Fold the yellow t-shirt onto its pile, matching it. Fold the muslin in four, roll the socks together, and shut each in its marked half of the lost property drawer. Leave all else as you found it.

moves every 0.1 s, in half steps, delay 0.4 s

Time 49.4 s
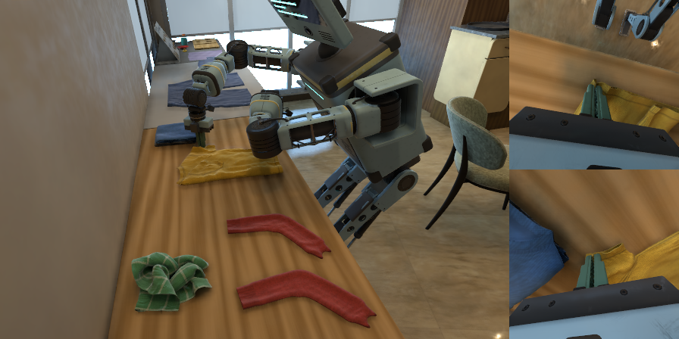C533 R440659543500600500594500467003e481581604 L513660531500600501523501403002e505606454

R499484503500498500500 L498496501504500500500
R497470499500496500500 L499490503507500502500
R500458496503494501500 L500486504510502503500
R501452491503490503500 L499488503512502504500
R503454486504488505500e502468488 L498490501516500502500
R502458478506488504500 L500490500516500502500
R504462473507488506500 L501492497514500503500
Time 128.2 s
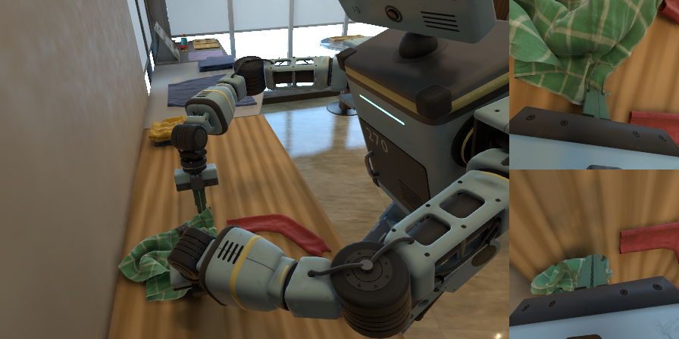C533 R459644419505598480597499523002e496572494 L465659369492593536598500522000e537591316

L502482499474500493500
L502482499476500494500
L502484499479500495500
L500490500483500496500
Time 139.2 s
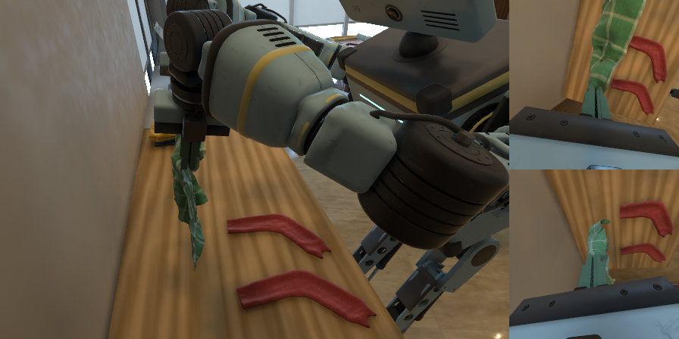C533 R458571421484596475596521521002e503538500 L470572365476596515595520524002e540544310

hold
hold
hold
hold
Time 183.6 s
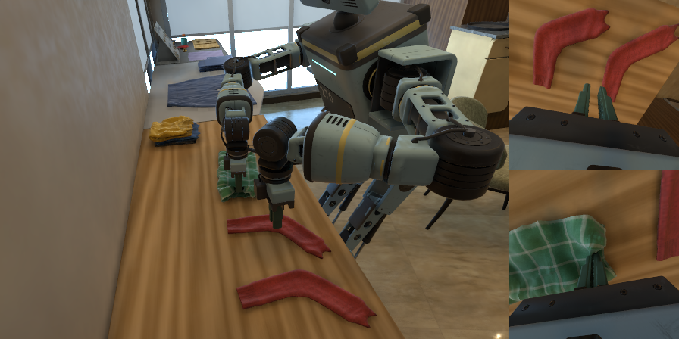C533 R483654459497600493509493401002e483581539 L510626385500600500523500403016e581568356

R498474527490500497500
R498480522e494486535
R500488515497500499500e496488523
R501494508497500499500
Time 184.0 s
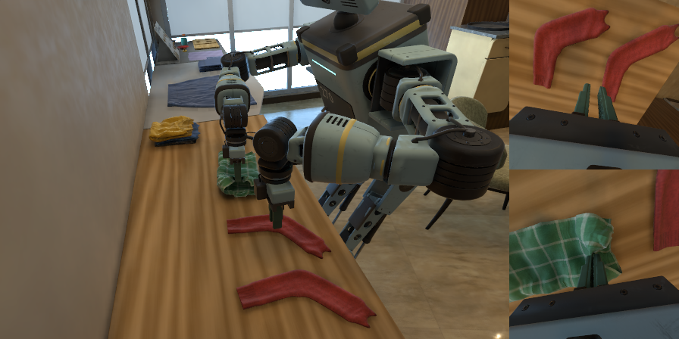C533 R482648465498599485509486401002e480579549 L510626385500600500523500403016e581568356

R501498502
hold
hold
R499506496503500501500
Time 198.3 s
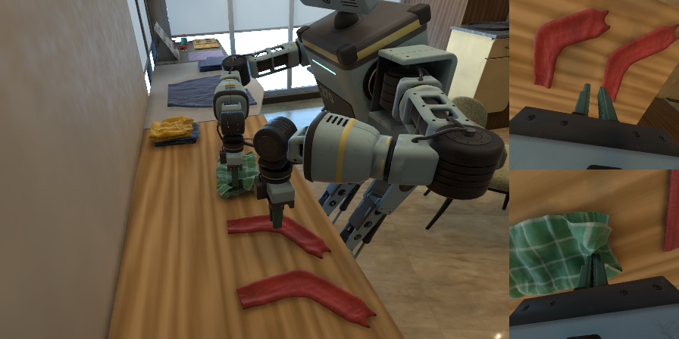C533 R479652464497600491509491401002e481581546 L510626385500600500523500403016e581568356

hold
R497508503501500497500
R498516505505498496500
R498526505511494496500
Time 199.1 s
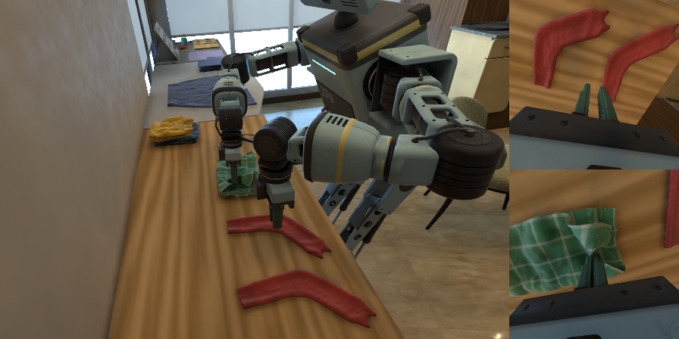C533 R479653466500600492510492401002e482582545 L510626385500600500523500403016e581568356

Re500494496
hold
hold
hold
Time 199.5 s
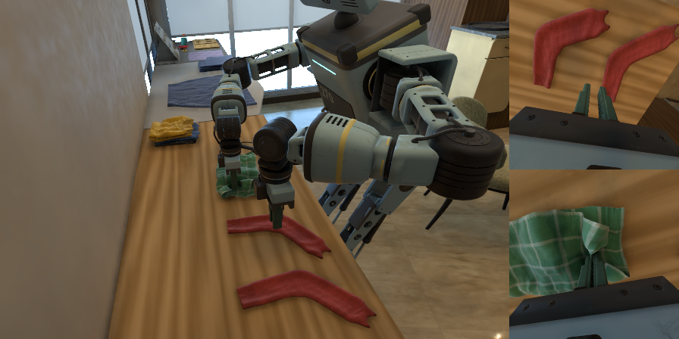C533 R479658467500600500512500401002e483584542 L510626385500600500523500403016e580568356

hold
hold
hold
hold
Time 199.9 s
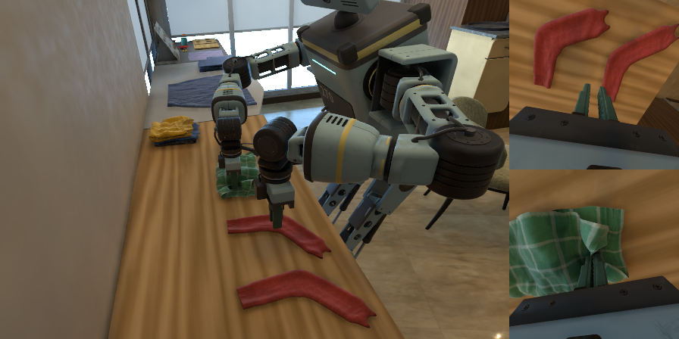C533 R479658467500600500512500401002e483583542 L510626385500600500523500403016e581568356

R500500500500500500530
hold
hold
hold
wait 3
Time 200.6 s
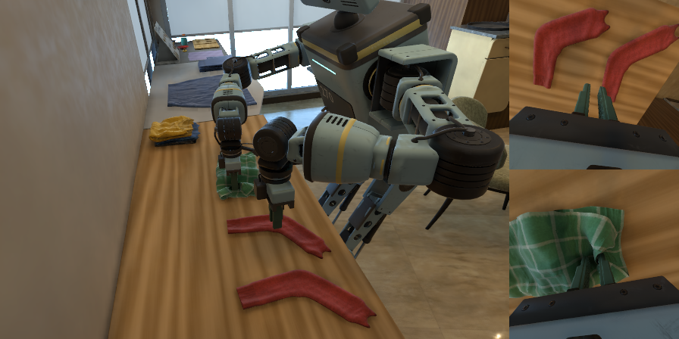C533 R479658467500600500512500401031e483583542 L510626385500600500523500403016e581568356

hold
R499488498500496500500
R501476497500494500500
R502468493502488499500
R500468489502478499500
R500476489500470500500
R501488491500466500500
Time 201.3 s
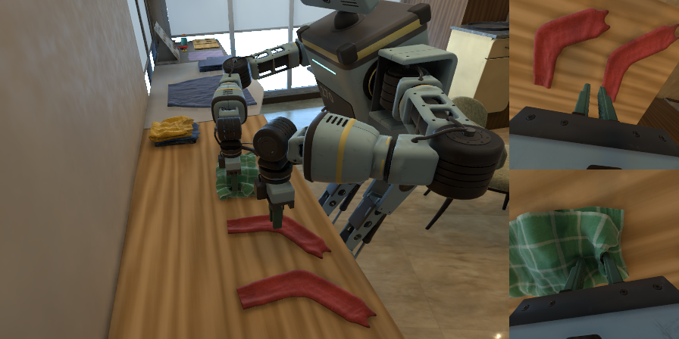C533 R479656466500600500514500401032e482582542 L510626385500600500523500403016e581568356

R501492491500466500500
R499492492500464500500
R499494492500464500500
R500494489500464500500e502490488
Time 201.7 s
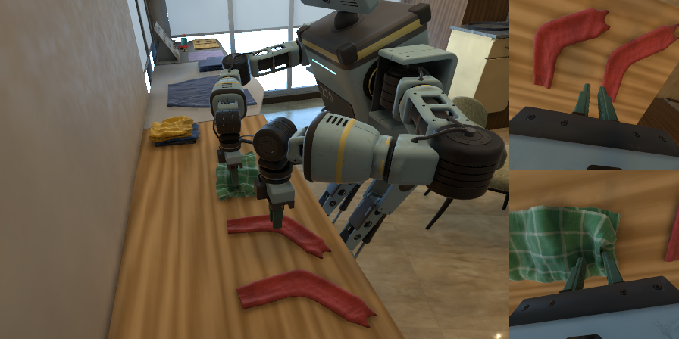C533 R479651465500600500531500405032e483579540 L510626385500600500523500403016e581568356

R502494488500464500500
R500494489500464500500
R501496491500464500500
R501498491500464500500
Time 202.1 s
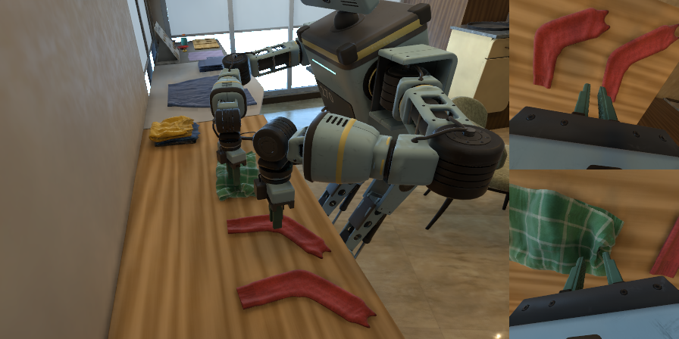C533 R479649463500600500555500417032e483578538 L510626385500600500523500403016e580568356

R501498491500464500500
R501500491500464500500
R501500491499464498500
R502500493499464498500
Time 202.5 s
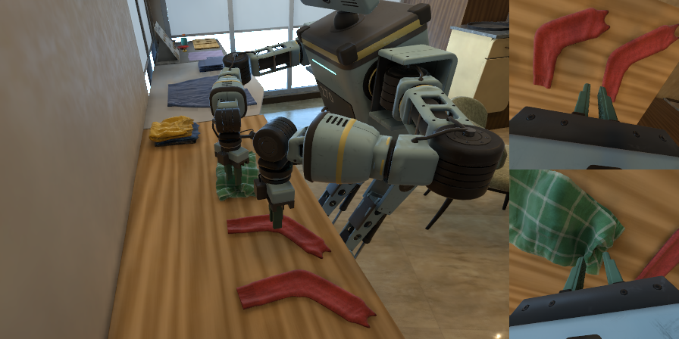C533 R479648460500600500576500435032e484578536 L510626385500600500523500403016e580568356

R500502494500464500500e502494493
R500502494500464500500
R500502494500464500500
R500502494498464501500
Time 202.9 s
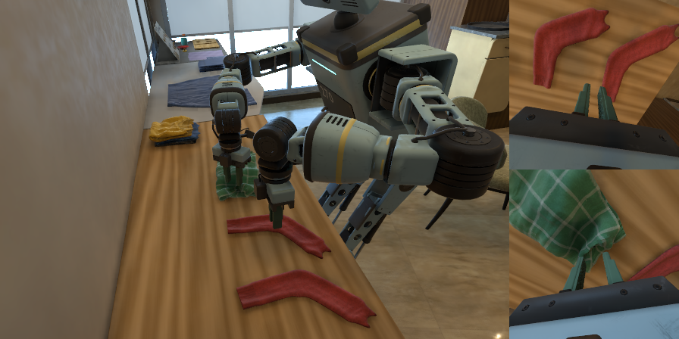C533 R479648458501600500591500458032e484578534 L510626385500600500523500403016e581568356

R500506494498464501500
R500506496500466500500
R500506496500472500500
R501504497500480500500
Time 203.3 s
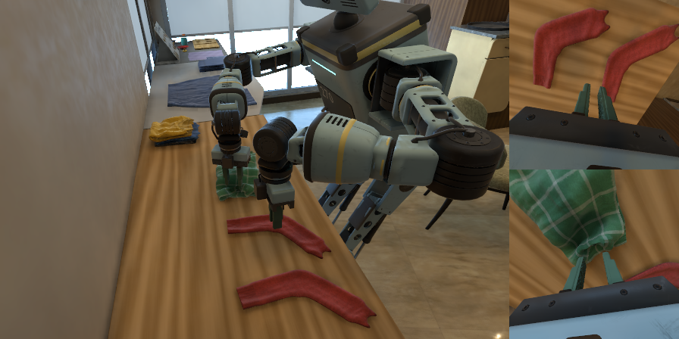C533 R480648457501600500599499485032e485578533 L510626385500600500523500403016e581568356

R502502499500490500500
hold
hold
R499508503500500500500
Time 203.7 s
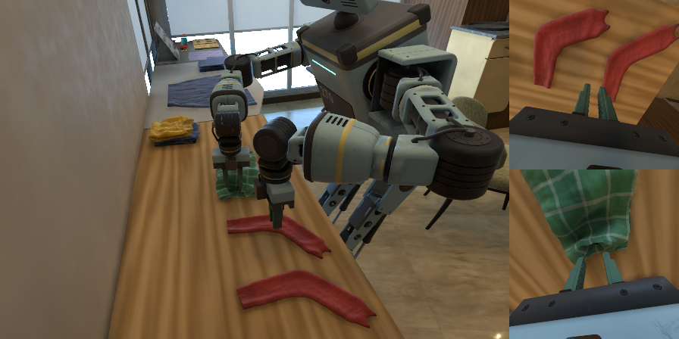C533 R479650456500600500600500508032e485579532 L510626385500600500523500403016e581568356

R499520503
R498532505
R498536505e502512499
R498532507
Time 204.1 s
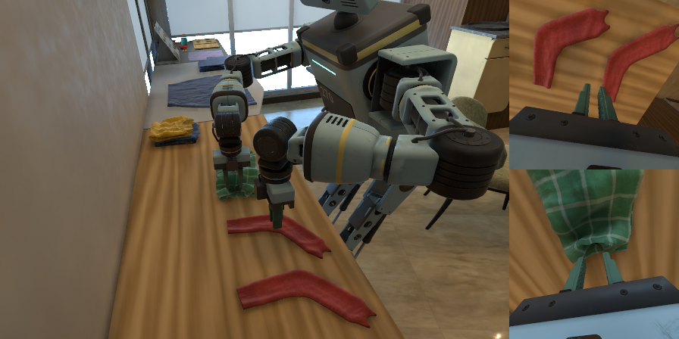C533 R480650456500600500599500511032e485579532 L510626385500600500523500403016e581568356

R500522504
R499512503
hold
hold
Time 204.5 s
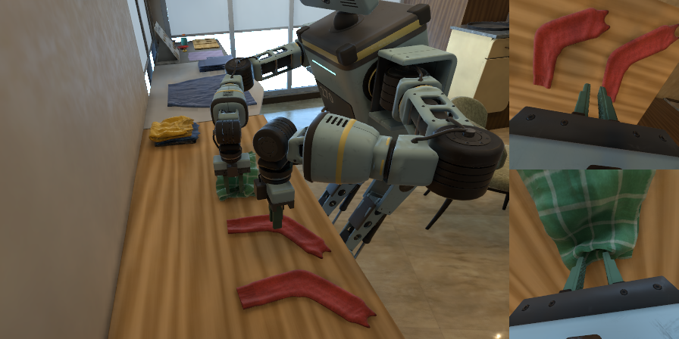C533 R479657457500600500599500511032e486582532 L510626385500600500523500403016e580569356

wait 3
R500504500
R500506500
R500508500
R500506500
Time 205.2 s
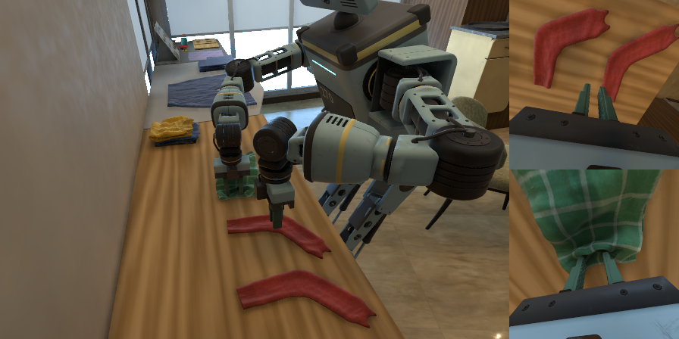C533 R479659458500600500599500511032e486583532 L510626385500600500523500403016e581568356

R500506500
R500508500
hold
hold
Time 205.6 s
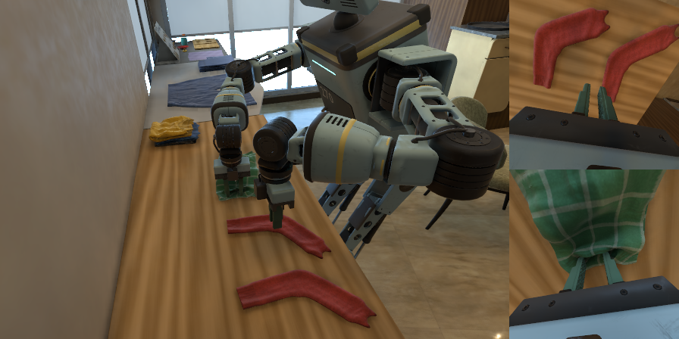C533 R479660458500600500599500511032e486584532 L510626385500600500523500403016e581568356

R500506500
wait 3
R500506500500500500490
R502506499500500500490
R503506501500500500490
R503506501500500500490
R501506502502500499493
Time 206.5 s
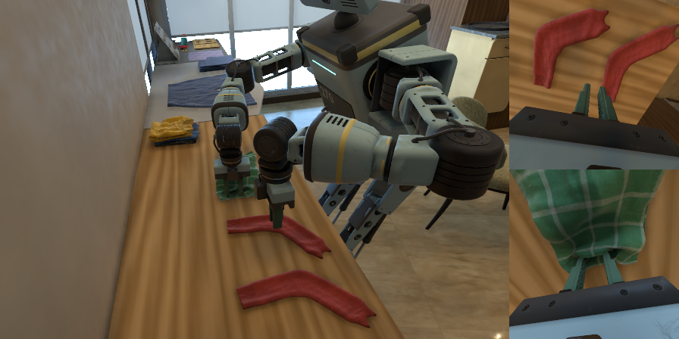C533 R479660457500600500599500511030e486584532 L510626385500600500523500403016e580568356

R501506502502498499494
hold
R501506502499500498495
hold
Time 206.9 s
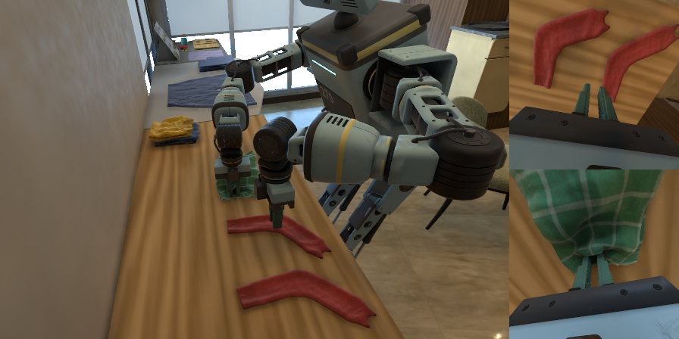C533 R479660457499600500599501511006e486584532 L510626385500600500523500403016e580568356

hold
hold
hold
R501508502
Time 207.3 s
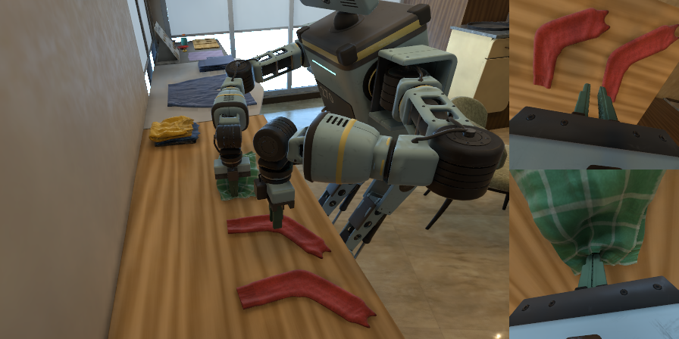C533 R479660457500600500599500511000e486584532 L510626385500600500523500403016e580568356

hold
hold
R501506502
hold
hold
hold
hold
R501508502
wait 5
R501498502
R501492504
R500482504
R500474504
R499474503
R501482502
hold
R500498500
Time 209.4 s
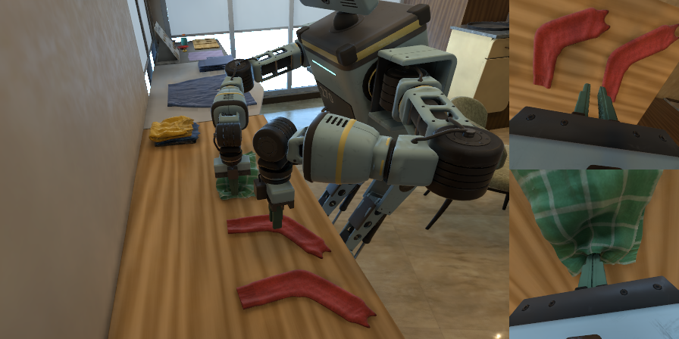C533 R479657458500600500599500511000e485582533 L510626385500600500523500403016e580568356

hold
hold
hold
hold
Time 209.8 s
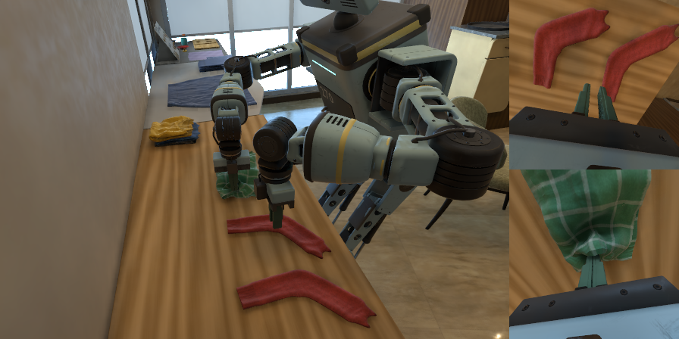C533 R479654459500600500599500511000e485581534 L510626385500600500523500403016e581568356

R500492500
R502484499
R509476501501502502500
R518474502
R527482504
R534494510
R536500514e495492510
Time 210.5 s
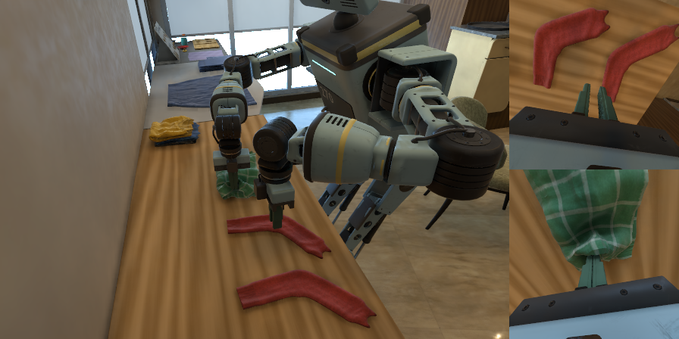C533 R479652458500600500599500511000e484580534 L510626385500600500523500403016e581568356

R536500514
R530500512501500497500
R521500509
R510500505
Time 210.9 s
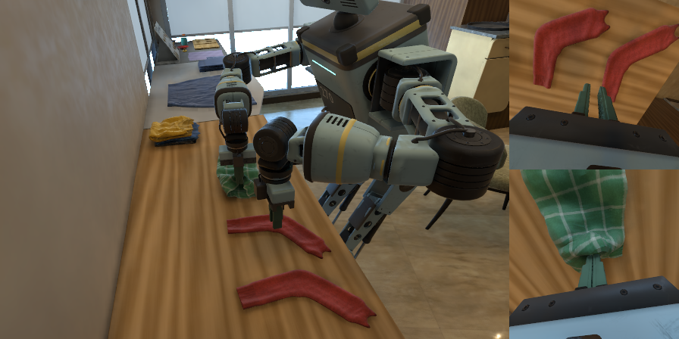C533 R486648460499600500599501510000e483577536 L510626385500600500523500403016e581568356

hold
hold
R493502494
R485502489
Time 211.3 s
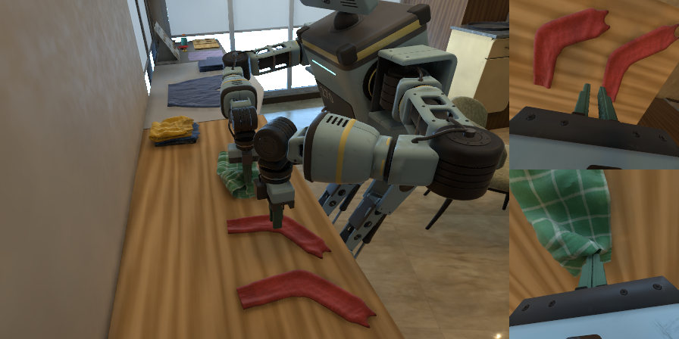C533 R491648462500600501599500510000e483577537 L510626385500600500523500403016e581568356

R477502481498500501500
R472502477
R470504473
R472508472500498500500
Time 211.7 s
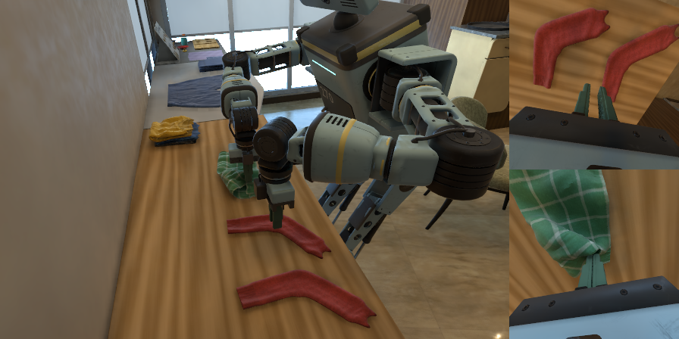C533 R491648462500600501599500510000e483577536 L510626385500600500523500403016e581568356

R476518473
R480524478
R486524482
R493518488
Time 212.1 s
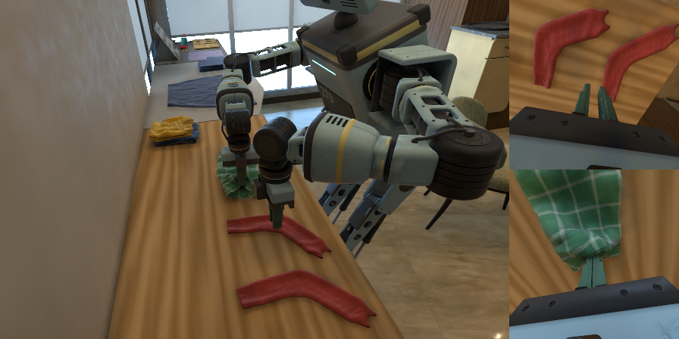C533 R484649456500600500599500510000e485579531 L510626385500600500523500403016e580568356

R498510494
hold
hold
R501506497
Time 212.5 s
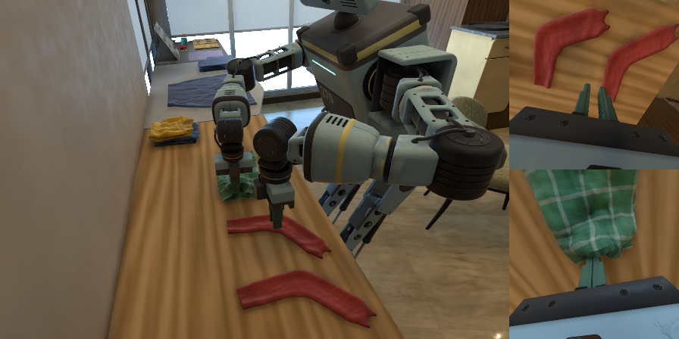C533 R481653452500600500599500511000e487581527 L510626385500600500523500403016e580568356

R503512497
R505516496
R502514495
R503510497
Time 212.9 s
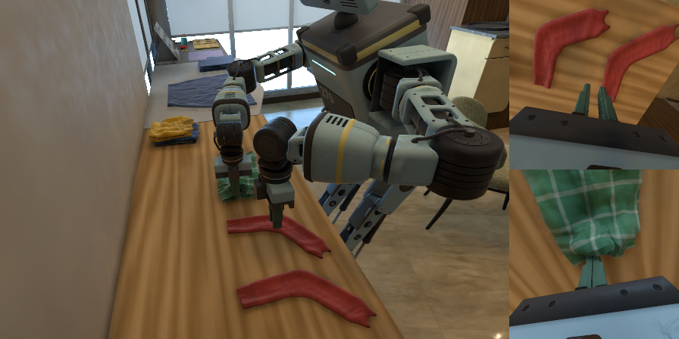C533 R481655451500600500599500511000e488583526 L510626385500600500523500403016e580568356

hold
hold
hold
hold
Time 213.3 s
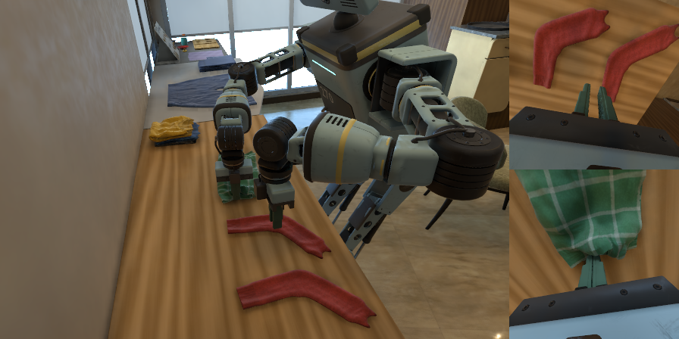C533 R481658450500600500599500511000e489584525 L510626385500600500523500403016e580568356

R500498500499500503540
R500498500501500502540
R500500500500500500540e499492498
R499502498500500500536
hold
R500500500
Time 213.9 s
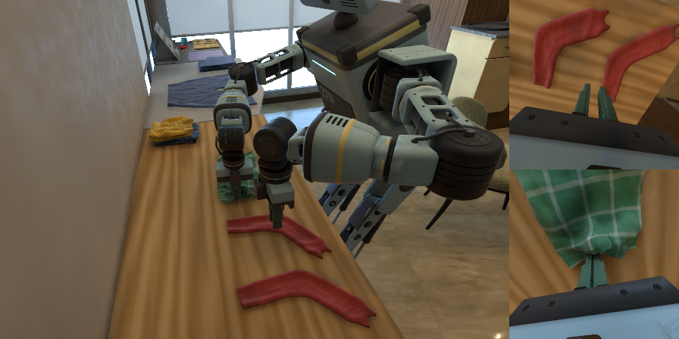C533 R482658450499600500599501511010e489584525 L510626385500600500523500403016e581568356

hold
hold
hold
hold
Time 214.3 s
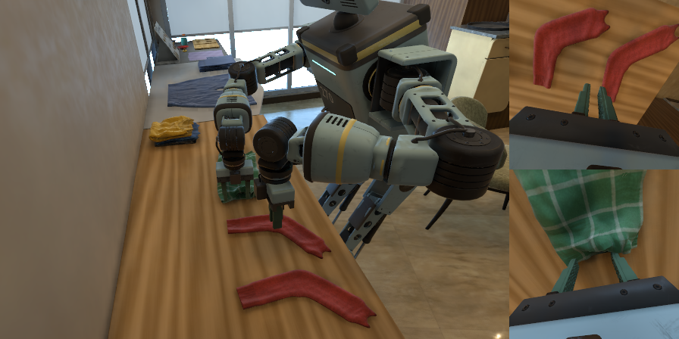C533 R481658450499600500599501511060e489583525 L510626385500600500523500403016e580568356

R504500500
R512500502
R516500502
R516500502
R516500502
R516500502
R513500501
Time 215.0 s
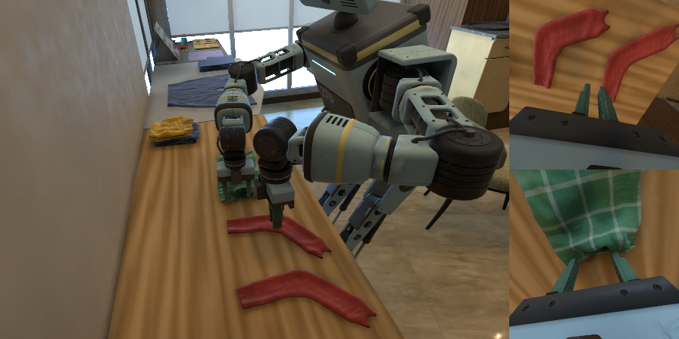C533 R483658451499600500599501511060e489583525 L510626385500600500523500403016e580568356

R506500500
hold
hold
hold
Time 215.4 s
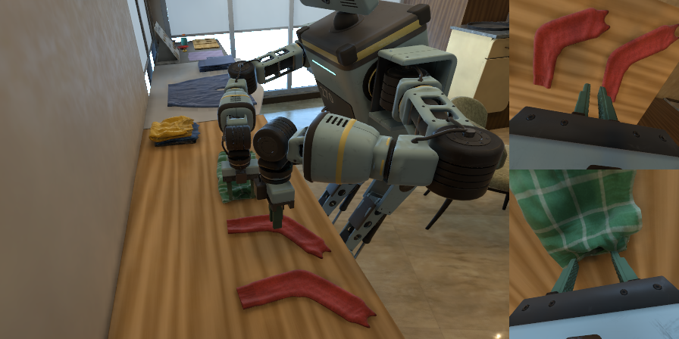C533 R486658451499600500599501511060e488583526 L510626385500600500523500403016e580568356

R508500499499500498500
R516498498
R517490495
R517482493
R510474494499500498500
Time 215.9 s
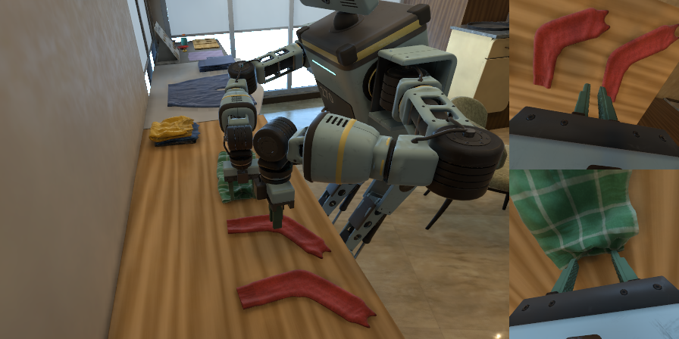C533 R487658451500600500599500511060e488583526 L510626385500600500523500403016e580568356

R503468497
R499472498
R501480497
hold
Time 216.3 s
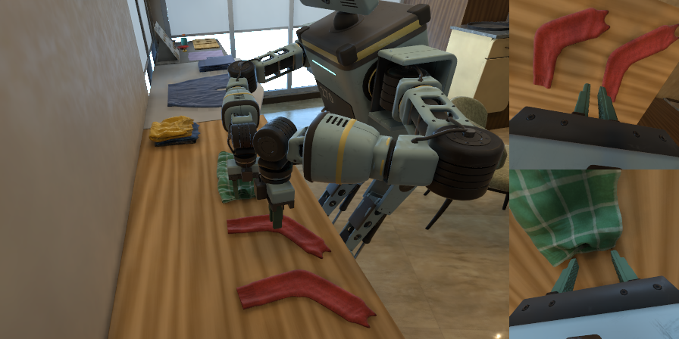C533 R491654450500600499599500511060e488582525 L510626385500600500523500403016e580568356

hold
R500500500
hold
R498498501500500500470
